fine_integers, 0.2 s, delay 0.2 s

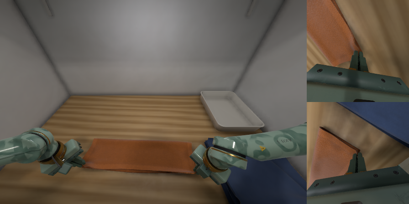R 342 -176 819, 11 10 -99, -73 -67 -15, 3. L 369 302 818, 14 -17 -98, -66 72 -22, 3. Base. Head 0 40. Camera 181 0 1311, 76 0 -65, 0 -100 0
34220,-17644,81861,-27499,12119,-941,300,36933,30247,81754,-11095,28450,-3252,285,0,0,0,-5,7014

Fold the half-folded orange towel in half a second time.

34523,-17547,81157,-27502,12118,-933,577,37142,30145,81029,-11072,28457,-3240,0,0,-3,0,-27,7011
